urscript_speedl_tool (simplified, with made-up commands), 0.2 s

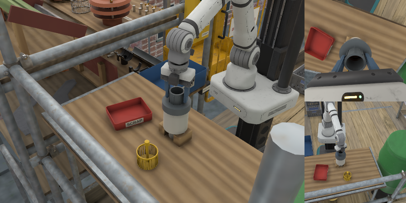R 81 652 873, 0 100 2, 89 1 -45, 60. Camera 866, -1 61 79, 100 1 0

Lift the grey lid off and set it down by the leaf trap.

speedl(in_tool([-0.001, 0.001, -0.002, 0.02, -0.01, -2.07]), a=5)
rq_move(137)
